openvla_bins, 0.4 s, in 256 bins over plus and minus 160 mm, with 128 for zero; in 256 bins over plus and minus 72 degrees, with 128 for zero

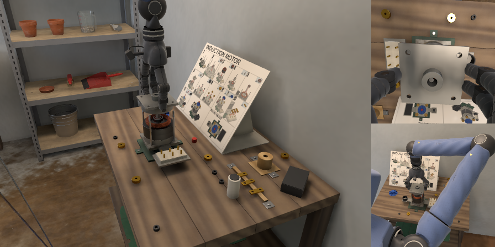R -91 -82 911, 0 89 46, -39 -43 81, 97, tips 0 -62 177, 15 58 178, -15 58 178. Base. Camera 542, 0 -88 -47

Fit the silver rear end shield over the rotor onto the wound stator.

127 135 132 128 128 128 138 128 128 128 128 128 128 128 128 128 128 128 128
